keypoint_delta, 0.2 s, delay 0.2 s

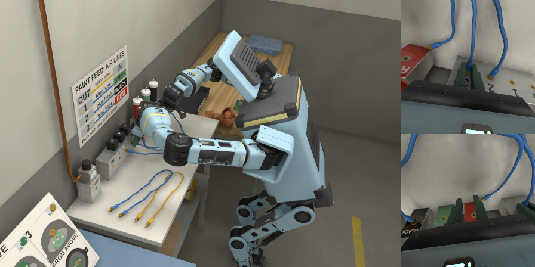R -121 991 1449, -31 95 6, -18 0 -98, 26. L -216 996 1320, -30 95 12, -28 4 -96, 12. Base. Camera 1059, 5 57 82, 100 -8 0

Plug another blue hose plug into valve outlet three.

R500500501502500508499500492 L502500500495500478507499521 B500500500
